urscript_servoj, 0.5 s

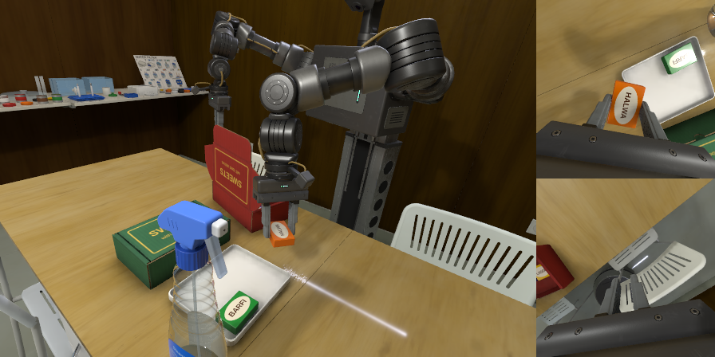R joints 116 37 -118 115 -71 13 -8, 483 -271 181, 0 0 -100, -12 -99 0, 18. L joints 102 25 -121 81 -73 5 38, 606 306 101, 7 20 -98, 95 -30 1, 47. Torso joints 672. Base. Camera 931 698 457, -53 -74 -42, -83 56 7
servoj([2.0207, 0.6463, -2.0627, 2.0083, -1.2328, 0.2343, -0.1408]) # right
rq_move(212) # right
servoj([1.7762, 0.4290, -2.1110, 1.4219, -1.2771, 0.0786, 0.6669]) # left
rq_move(146) # left
set_torso([0.672])
set_base([0.000, 0.000, 0.0000])

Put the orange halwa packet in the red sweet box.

servoj([2.0191, 0.6462, -2.0637, 2.0067, -1.2321, 0.2326, -0.1423]) # right
servoj([1.8451, 0.2103, -2.1277, 1.7160, -1.2614, 0.1857, 1.5014]) # left
rq_move(150) # left
